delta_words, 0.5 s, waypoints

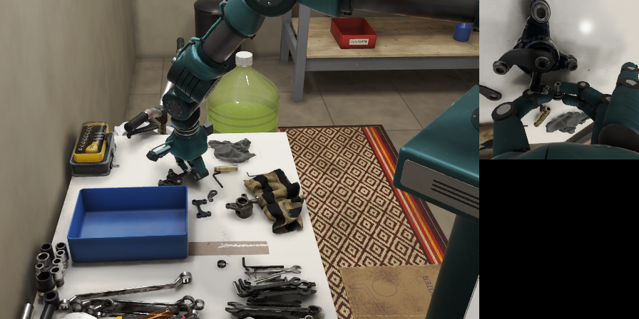R -108 807 1163, 1 96 27, -60 -21 77, 10, tips 0 -18 129, 35 90 139, 12 9 130, -12 12 131, -35 89 140. Camera 824, 1 55 83, 100 -2 0

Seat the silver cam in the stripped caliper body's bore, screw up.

R right 5 up 6 near 3 tipnear 10 ccw 1 tipleft 20 close 10t500504498i500502499m500499499r500497498l500502497
